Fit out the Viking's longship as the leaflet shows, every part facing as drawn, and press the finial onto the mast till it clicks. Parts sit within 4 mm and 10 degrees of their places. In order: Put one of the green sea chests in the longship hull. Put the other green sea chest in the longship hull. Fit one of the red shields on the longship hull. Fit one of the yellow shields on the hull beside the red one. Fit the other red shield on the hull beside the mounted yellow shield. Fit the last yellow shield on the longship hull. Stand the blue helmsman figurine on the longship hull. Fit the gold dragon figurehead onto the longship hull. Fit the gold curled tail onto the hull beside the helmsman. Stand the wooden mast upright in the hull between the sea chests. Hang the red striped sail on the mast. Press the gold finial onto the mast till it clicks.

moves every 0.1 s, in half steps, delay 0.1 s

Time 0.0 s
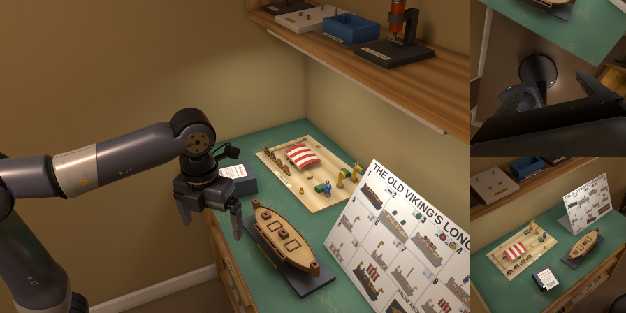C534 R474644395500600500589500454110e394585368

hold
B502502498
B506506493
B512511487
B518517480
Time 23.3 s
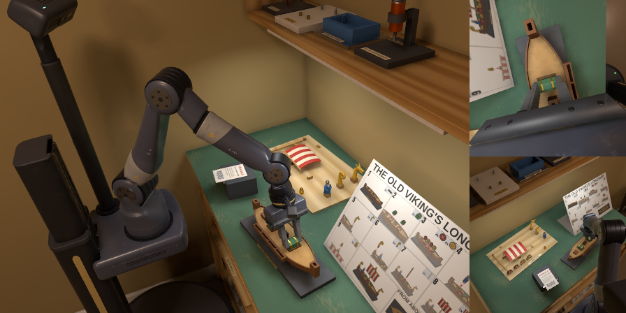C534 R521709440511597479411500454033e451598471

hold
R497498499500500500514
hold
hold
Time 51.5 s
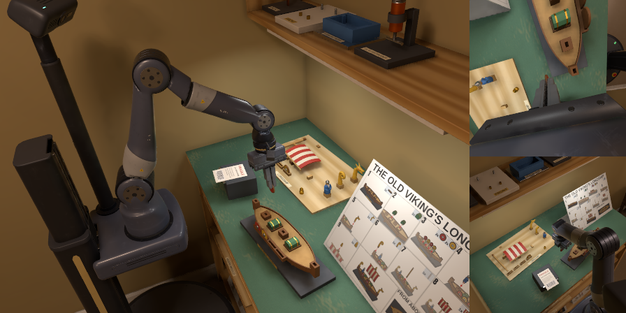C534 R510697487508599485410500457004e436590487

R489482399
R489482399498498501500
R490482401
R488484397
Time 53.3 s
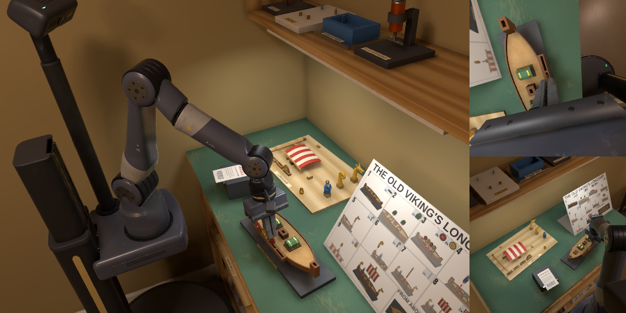C534 R506701442508599485411500455004e439592473

R498500501
hold
R500500500
R500504500
R500510500499500503500
R498512501
R500510500
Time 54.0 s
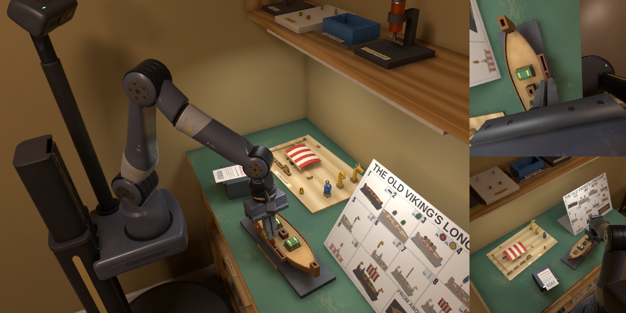C534 R507702442507599485411499455004e440592473

R500508500
R498506501
R498504501
hold
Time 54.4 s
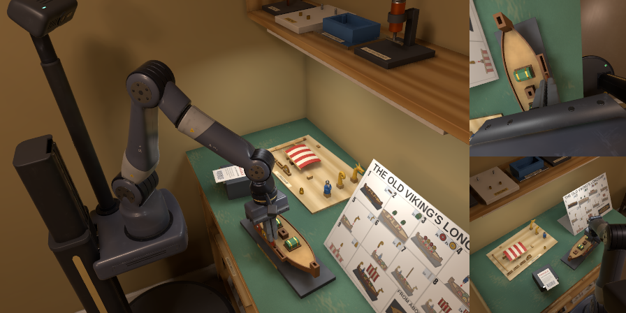C534 R507704442506599485411499455004e441593472

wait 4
R498498501
hold
hold
hold
R500506500
R498512501
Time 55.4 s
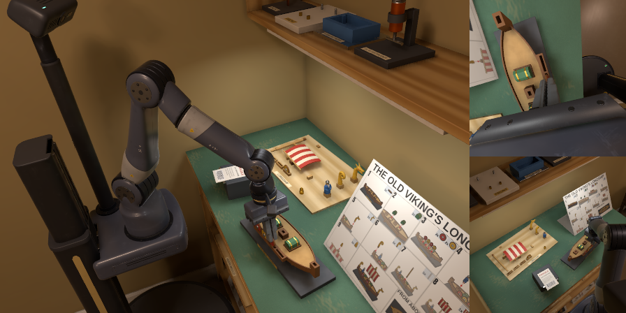C534 R507704442507599485411499455004e441593472

hold
R500502500500500500516
hold
hold
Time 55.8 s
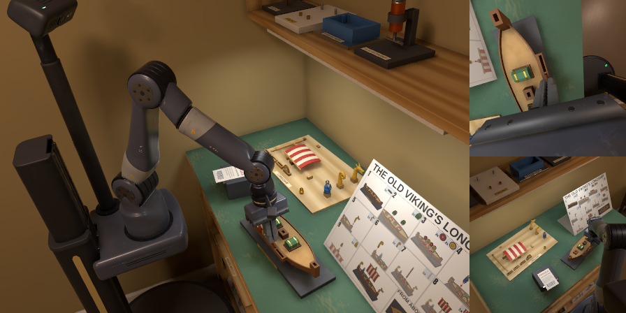C534 R507706442506599485411499455013e442593472

hold
hold
hold
R497476499
R500454504
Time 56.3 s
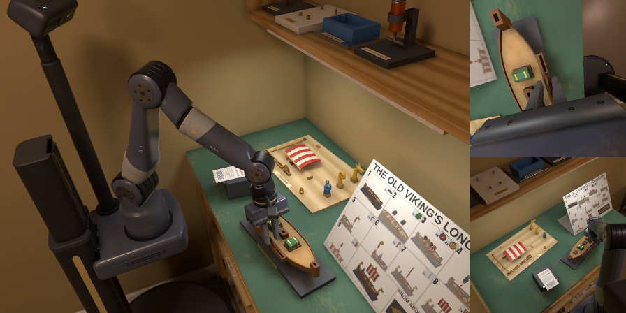C534 R506705442506599485411499455020e441593472

R508448534
R514460566
R519482586500502500500
R523500600
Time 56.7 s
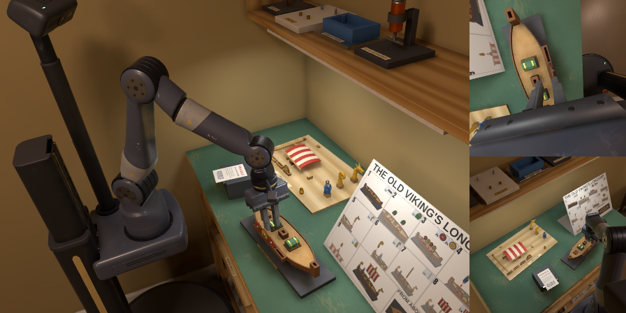C534 R508696451507599484410499455020e437591478

R523512604500502500500
R523514602
R523514602502502499500
R523516604
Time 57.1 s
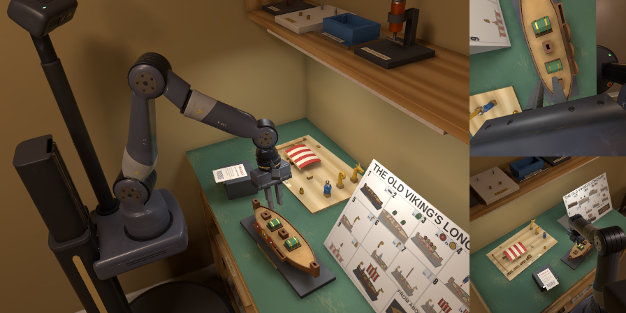C534 R513698474506598484410499457020e441592485

R524516606
R523516604502502499500
R524514601
R524514601
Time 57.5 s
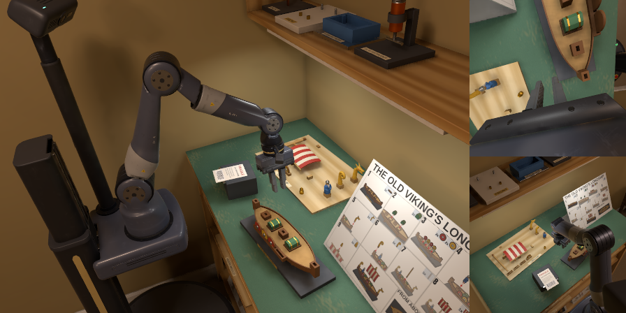C534 R517701494506599484409499458020e446594491

R523514602501502497500
R523516602
R523516604500502500500
R523514600
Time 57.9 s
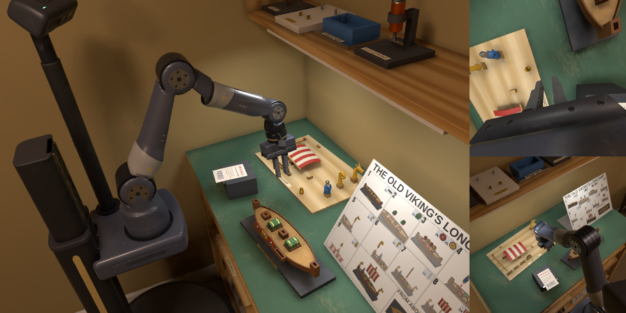C534 R523705520507598484409500459020e454601505

R523514602502502499500
R521518594
R513528565
R507532532
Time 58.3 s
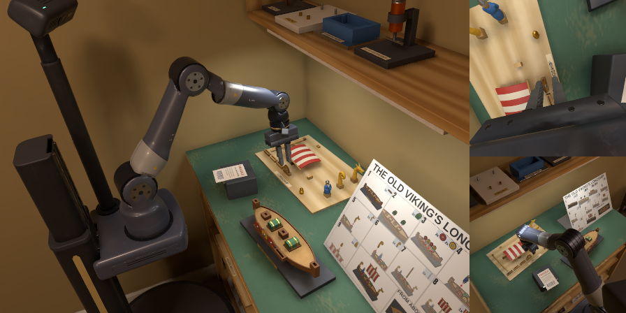C534 R527708539507598484408500460020e459607513

R502520508
R500506500
hold
hold
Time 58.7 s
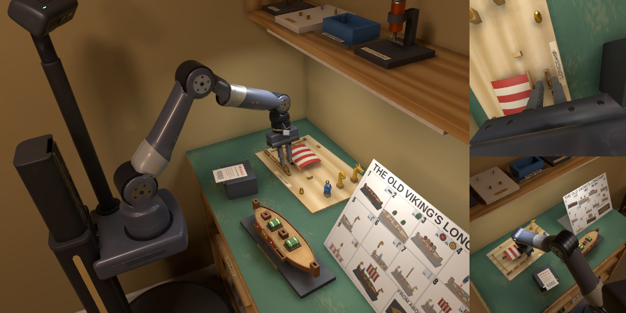C534 R528713544507598484408500460020e462611516

hold
hold
R498498496
hold
R498496496
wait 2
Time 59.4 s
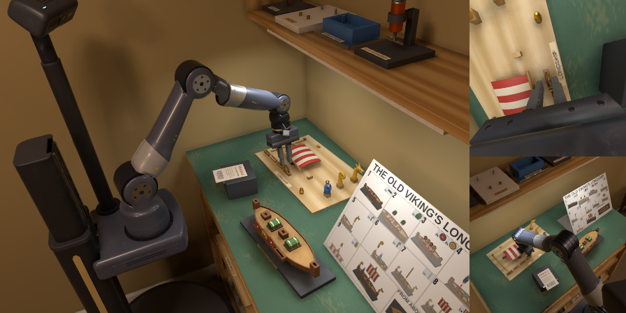C534 R528713543507599484408500460020e461611516

R499500498
R499506498
R502518499
R502524499
R500522500
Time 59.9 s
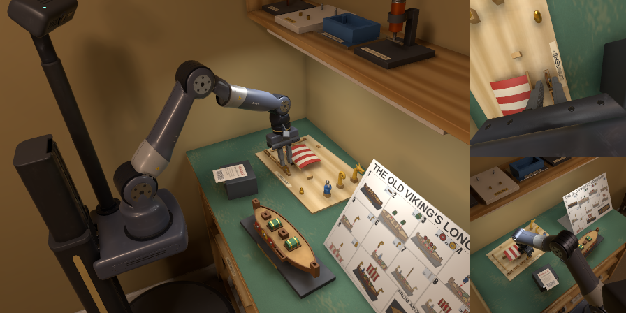C534 R528715543507599484408500460020e463612517

R499512498
hold
hold
R497500499500500500493
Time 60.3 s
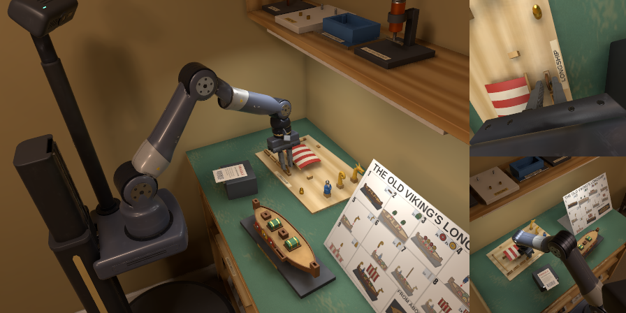C534 R528718543507599484408500460020e464613517

hold
R499498498500500500493
R499498498500500500495
R499498498500500500497
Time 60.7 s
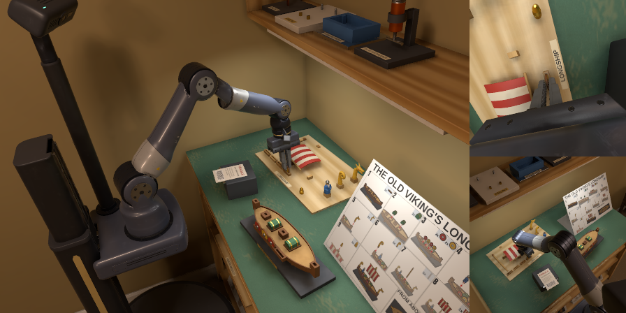C534 R528718544507598484408500460006e464613517

R497498499500500500497
hold
hold
hold
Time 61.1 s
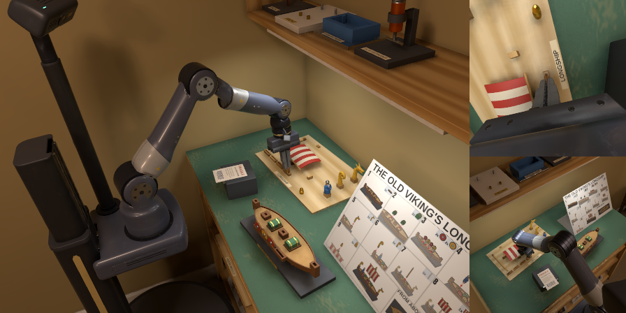C534 R528718544507598484408500460004e464613517

R499498498500500500504
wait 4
R499484498
R497470495
R495460476
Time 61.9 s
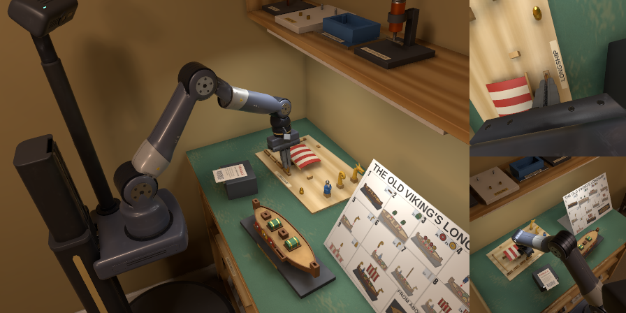C534 R528716543507598484408500460004e463613517

R490462452
R486468425500498500500
R483474408
R481478400
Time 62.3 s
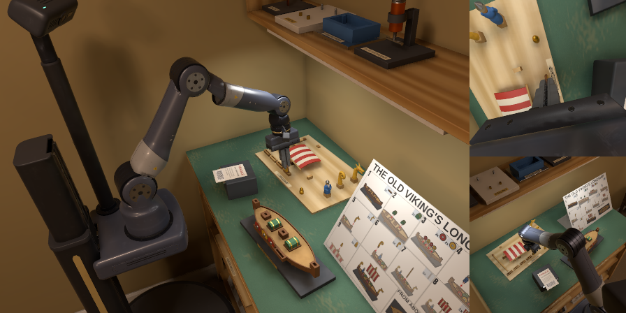C534 R526708529507598484409500459004e458604508

R481478400
R481478400500498500500
R481478400
R481478400
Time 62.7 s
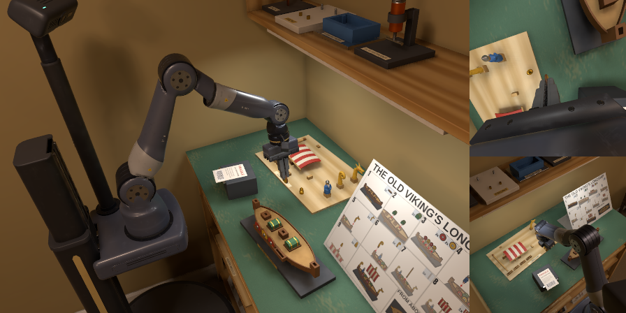C534 R523704507507599485409500458004e451598497

R481478400498498501500
R481478400
R482480402
R482480402
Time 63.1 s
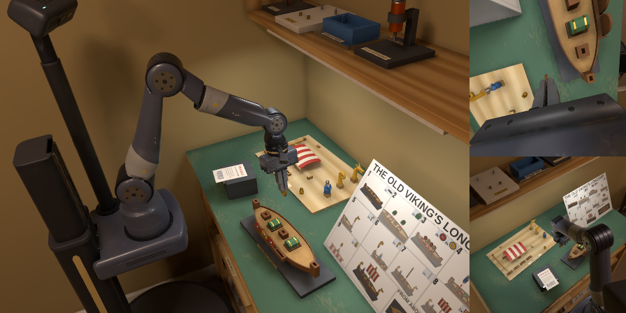C534 R519699486507599484409500458004e445594488

R481478400499498498500
R482478402
R482480402
R482480402
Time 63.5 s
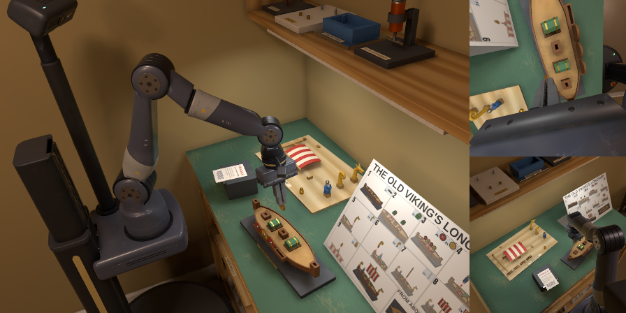C534 R516695464508598485410501457004e440592481

R482478402498498501500
R482482402
R482490402500498500500
R483510415
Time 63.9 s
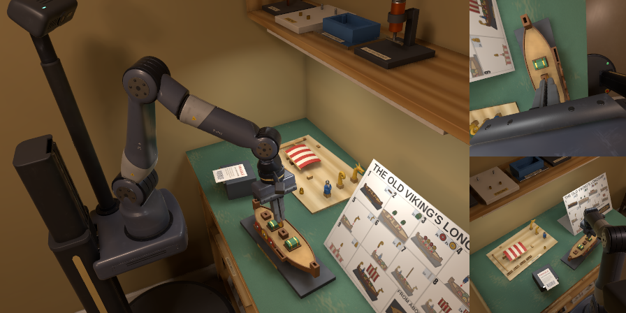C534 R513692445508598485410500456004e438591476

R487532431
R493544461
R497542488
R498524501
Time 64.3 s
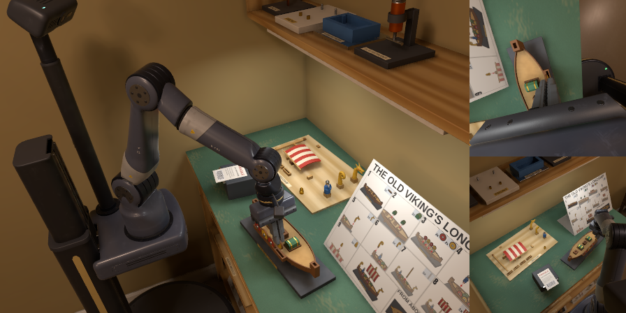C534 R511700433508599485411500455004e442594469

hold
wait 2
R500500500
R500502500498500501500
R501508502497500504500
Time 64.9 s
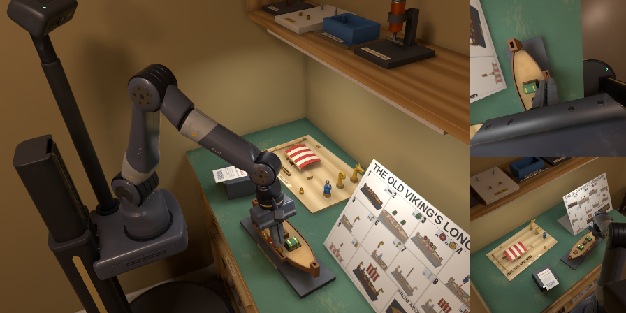C534 R511701433508598484411500455004e443594469

R499510503
R501510502
R500508500
R498508501
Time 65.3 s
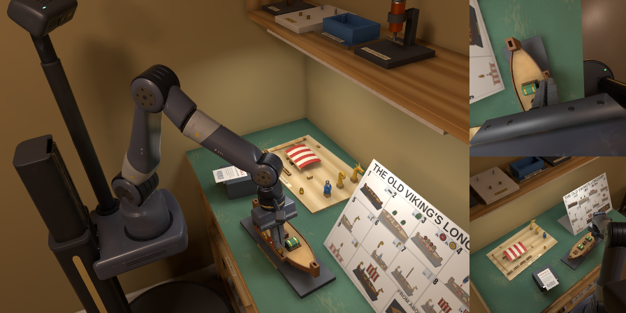C534 R511702433507598483411498455004e444595469

R497506499
hold
R500500500
hold
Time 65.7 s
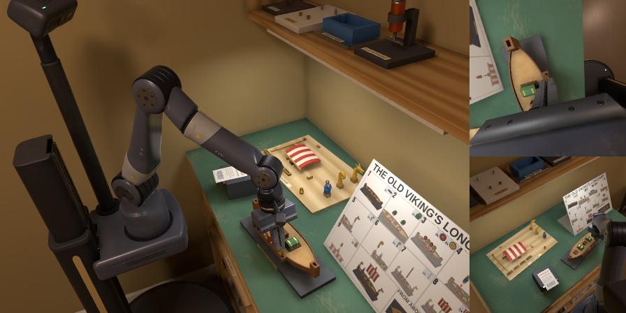C534 R511704433507598483411498455004e445595468

hold
hold
hold
R499500503
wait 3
R498506501
R498510501
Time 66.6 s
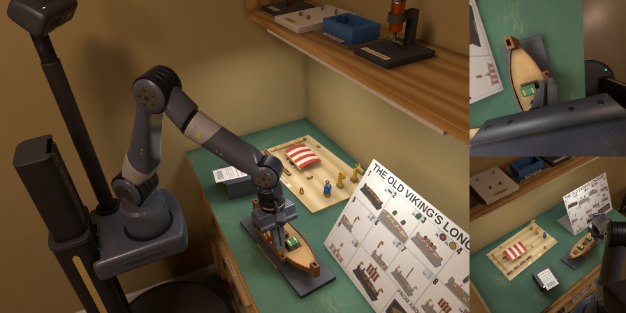C534 R511704433507598483411498455004e445595469

R500508500
R500502500501500502516
hold
R498500501
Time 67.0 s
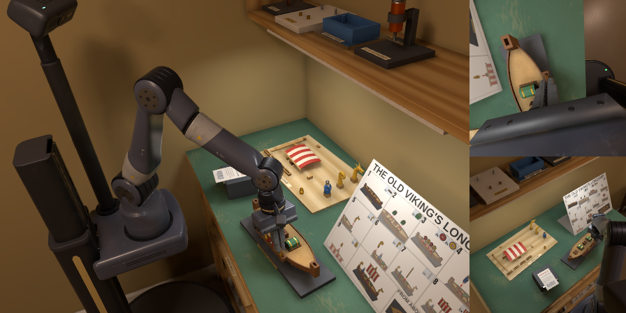C534 R511706433506598484411498455009e446596468

hold
hold
hold
R500478500
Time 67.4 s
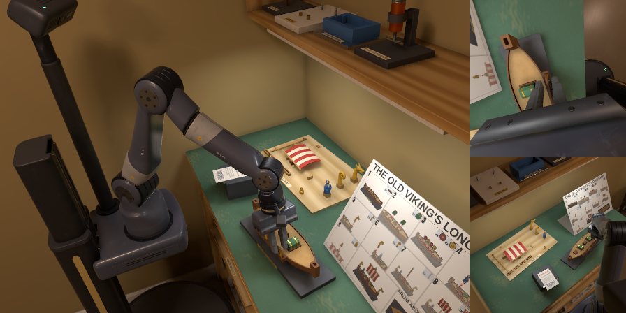C534 R511706433506598484411498455020e446596468

R502458504499500498522
R516448524
R531452547500500500500
R545470565
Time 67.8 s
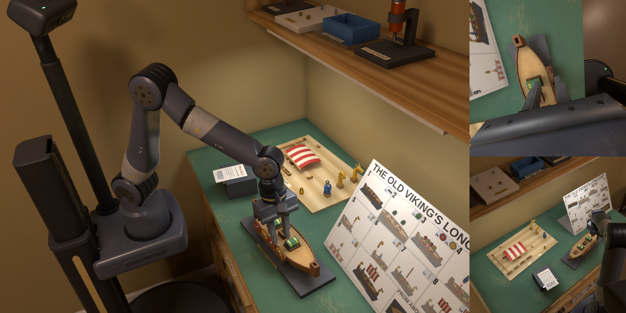C534 R514696439506598483411498455039e443594472

R554490576500502500500
R558504583
R556506584502502499500
R556508584
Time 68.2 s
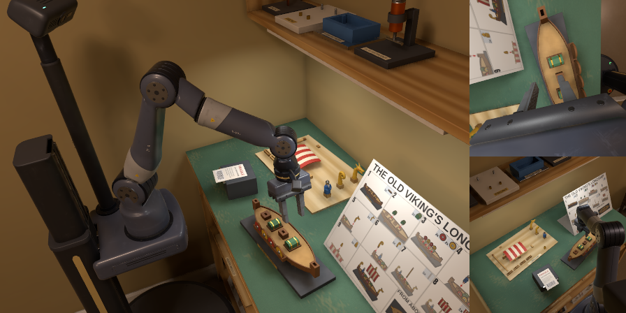C534 R526695456506598483410498456042e450596478

R555508582502502499500
R558508583
R557506581501502497500
R557506581501502497500
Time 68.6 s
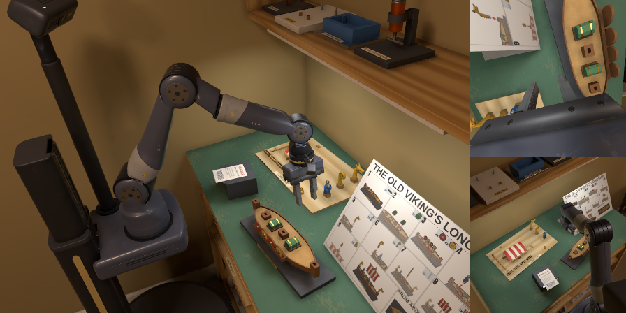C534 R539697475506598484409499458042e459602484

R554506580
R555506582502502499500
R555506582
R557508581501502497500
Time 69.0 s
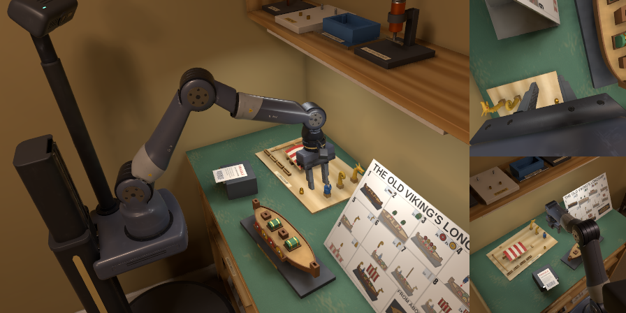C534 R549698491506599484409499459042e466608490

R551512573
R532522549
R514530520
R504520505
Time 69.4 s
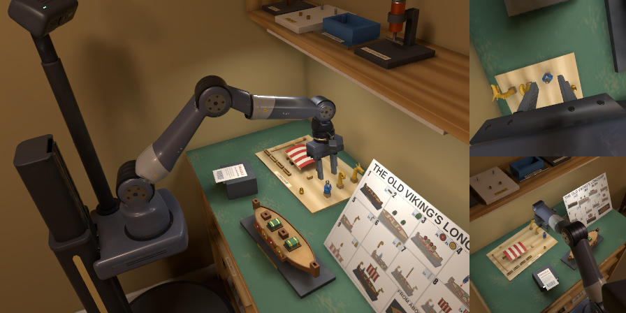C534 R558703505507598484408500460042e475618498

R500506500500500500500
R497498499
hold
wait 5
R499516498
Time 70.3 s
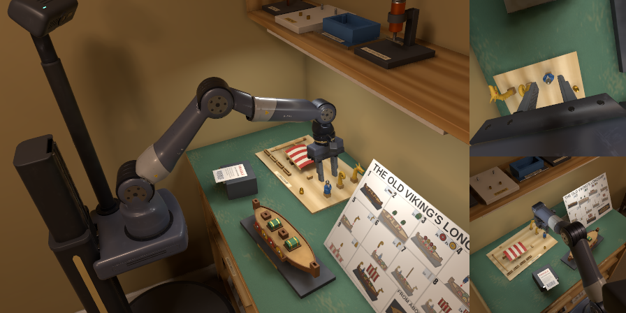C534 R558704505507598484408500460042e476619498

R499534498
R497546499
R497548499
R497540499
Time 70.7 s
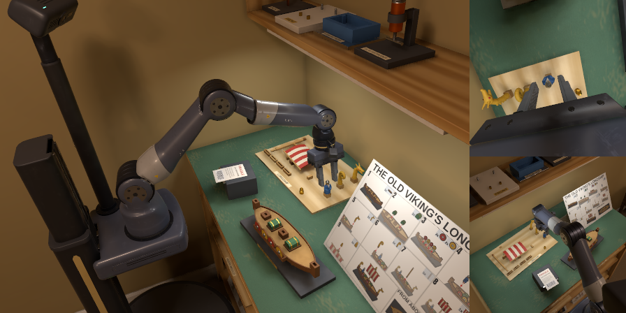C534 R558711505507598484408500460042e478621498

R497528499
R497514499
hold
R500498500
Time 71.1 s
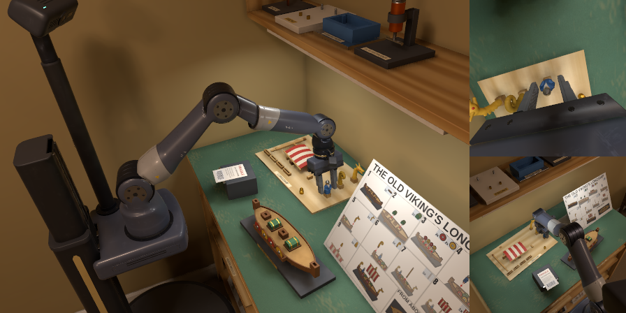C534 R558718505507598484408500460042e479623499

R500498500502500499491
hold
hold
R499498498500500500491
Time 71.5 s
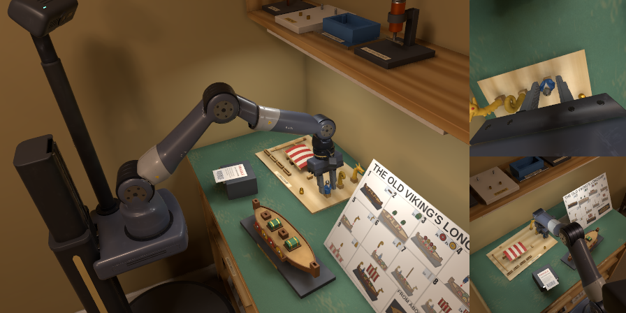C534 R558718505507599485408500460033e479623499

hold
hold
R497498499499502498491
hold
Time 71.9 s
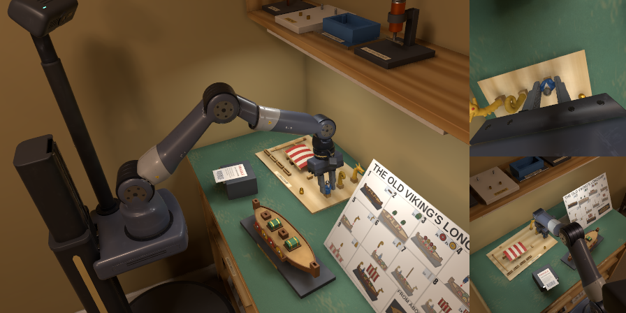C534 R558718505507599484408500460029e479623499

R498498501500500500500
hold
hold
R499482498
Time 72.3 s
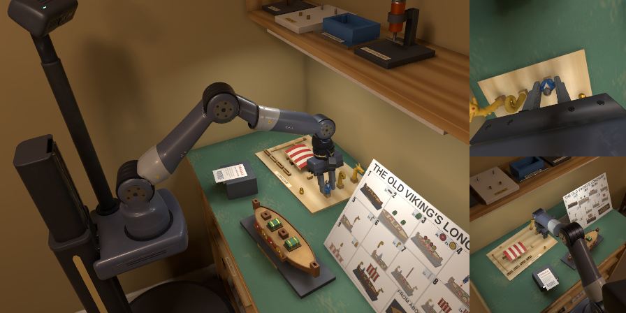C534 R558718505507598484408500460029e479623499

R496466495
R478458486
R454462473500498500500
R432464460
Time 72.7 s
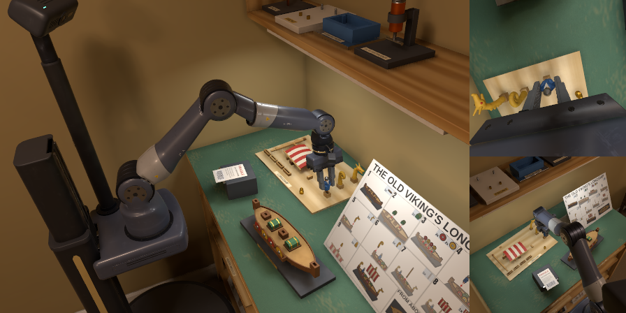C534 R555711503508598484408501460029e474616497

R417470451500498500500
R413474449
R412474447499498503500
R410472446499496503500
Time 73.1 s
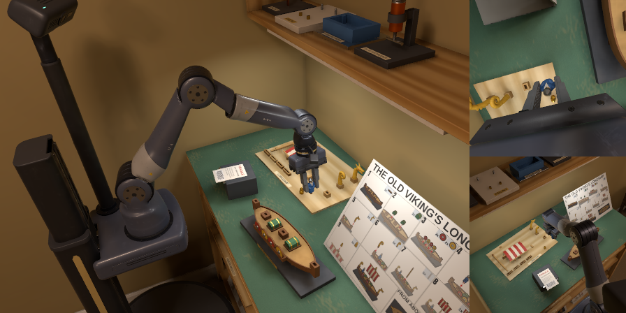C534 R541706494508598484409501459029e463606492

R410472448
R410472448500498500500
R413474449500498500500
R411476449500496500500
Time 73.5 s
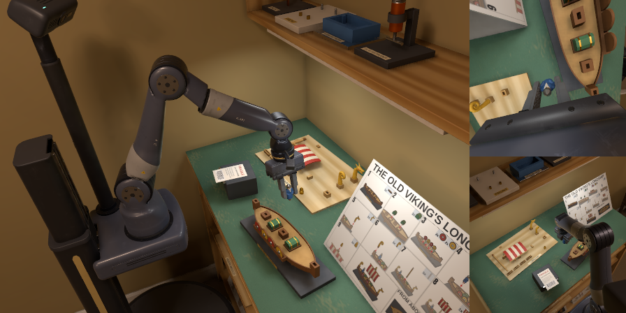C534 R519699480508598485410501456029e443593486

R419482452
R444502467
R475524485499500503500
R494522496
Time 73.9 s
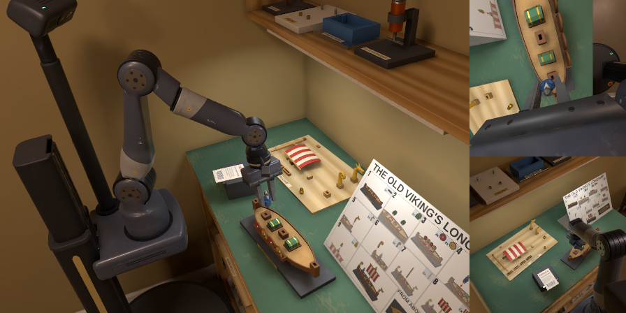C534 R505697472509598485411501455029e433589484

hold
hold
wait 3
R502500499
hold
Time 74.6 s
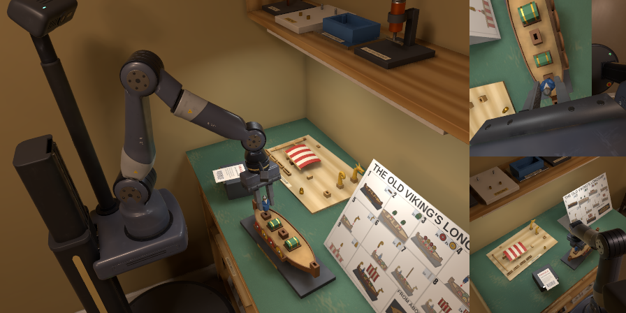C534 R505700472508598484411500455029e435590484

hold
hold
R497506499
R496512500500498500500
R496512502
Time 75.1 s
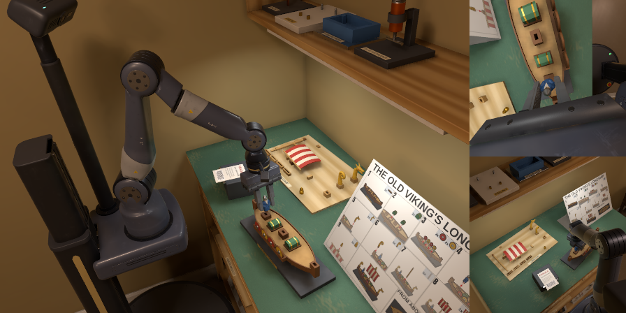C534 R505701472508598484411500455029e435590484

R498508501
R499508498
R499506498
R500504500
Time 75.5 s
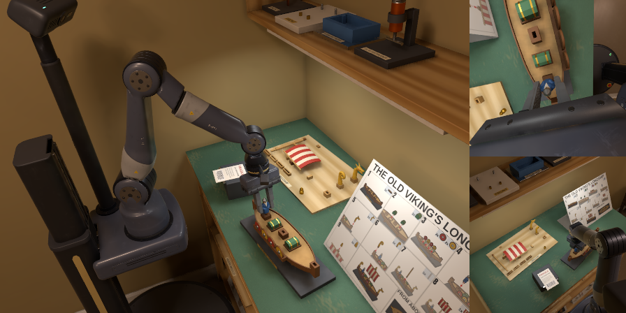C534 R505703472508598484411500454029e436590483

hold
hold
hold
R500506500
R500512500
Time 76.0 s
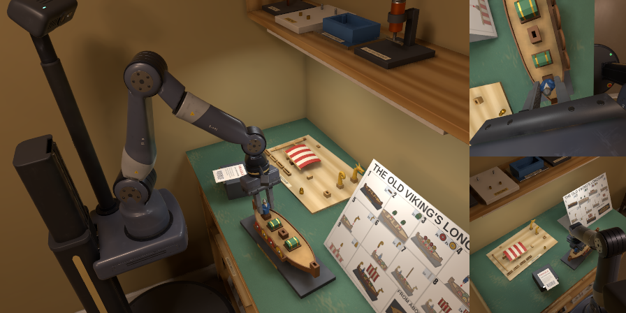C534 R505704472508598484411500454029e437590483

hold
R500502500500500500514
hold
hold
